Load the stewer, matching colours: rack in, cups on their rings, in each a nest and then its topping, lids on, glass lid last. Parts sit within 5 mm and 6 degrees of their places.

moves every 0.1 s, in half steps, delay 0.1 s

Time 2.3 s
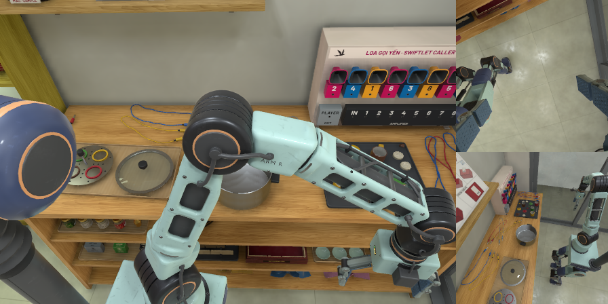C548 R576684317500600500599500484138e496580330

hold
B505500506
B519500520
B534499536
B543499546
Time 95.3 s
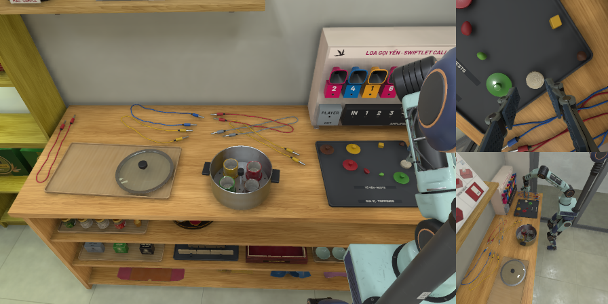C548 R664734458500600500540500592051e607617408

R508558506500488500500e513534520
R504550504e507530517
R502534501e504518509
R500524500e504514506
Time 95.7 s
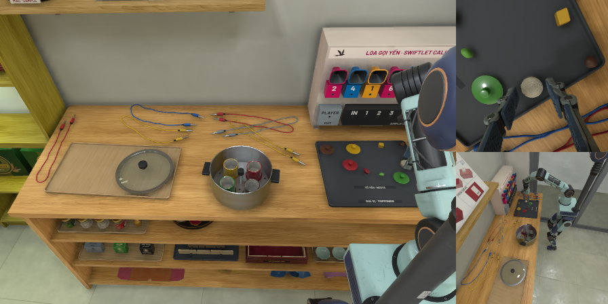C548 R665745459500600500535500594051e610624412

R500520500
R500512500
hold
hold
R500500500500498500487
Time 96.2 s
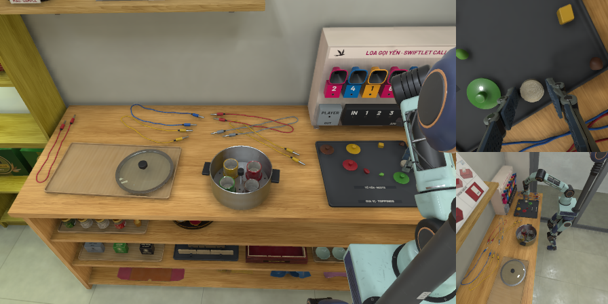C548 R666748459500600500535500594051e611626413

R500498500
hold
R500494500
R498478499
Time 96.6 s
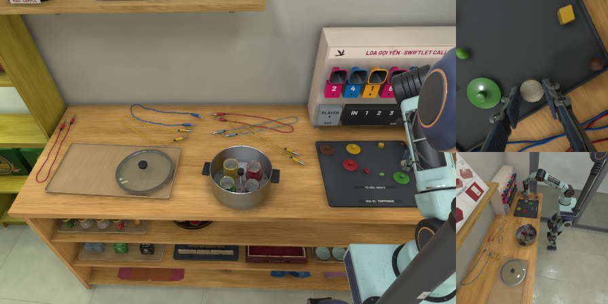C548 R666748459500600500534500594039e611626413

R490460497
R462448490
R434444485e443450467
R411452482e430452461
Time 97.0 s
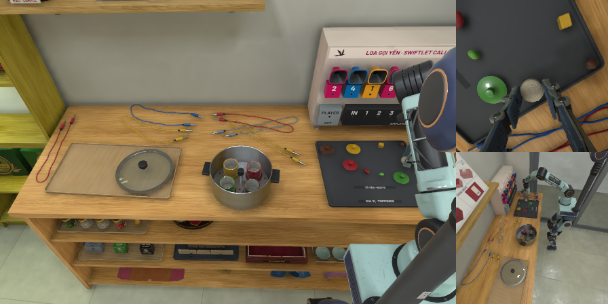C548 R662741458500600500534500594038e608620410

R399466479500502500500e430456456
R394476476e433462455
R394480476e436468454
R395486477e440474454
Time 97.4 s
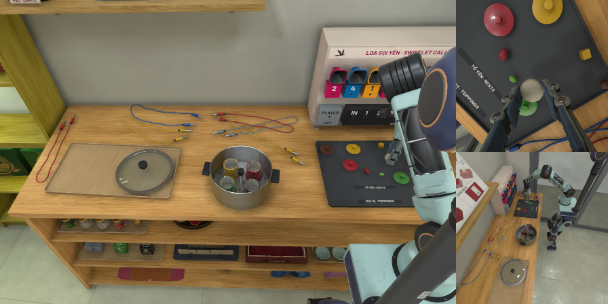C548 R641732453501600501534499594038e593610400

R393488478e443478454
R391486477e444478452
R394486476e446482451
R395486477e452484449
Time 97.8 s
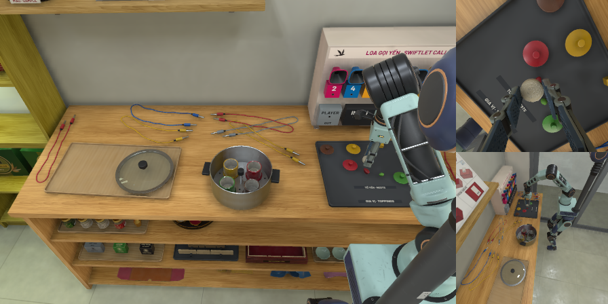C548 R618729448501600501534499594038e580604389

R391486477e454488448
R391486477499500502500e456490449
R391486477e458492450
R393486478e462494452
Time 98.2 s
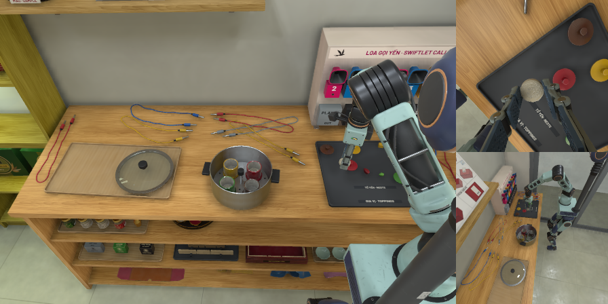C548 R595726442501600500534499594038e569601378

R393486478e463498453
R394486476499500502500e467502454
R394488476e468504457
R393490478e467508459
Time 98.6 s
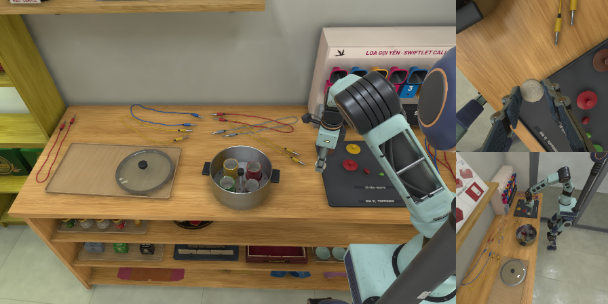C548 R572723437501600500534499594038e561600367

R391492477e468510462
R391494477e469514464
R392494475e469516469
R391496477e470520471
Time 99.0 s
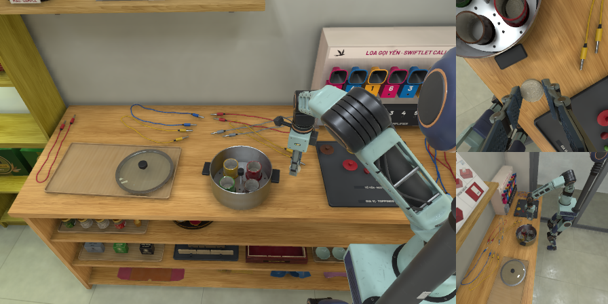C548 R549721432501600500534500594038e554603358

R394496476e468524475
R397498478e470526479
R405500479e473526482
R428500484e480522490
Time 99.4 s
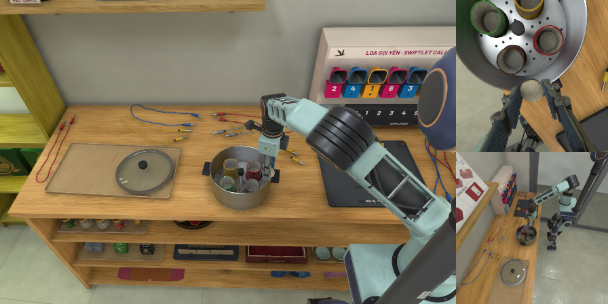C548 R526720426501600500534500594038e547608352

R450500488e487514494
R476500495e495506497
hold
hold
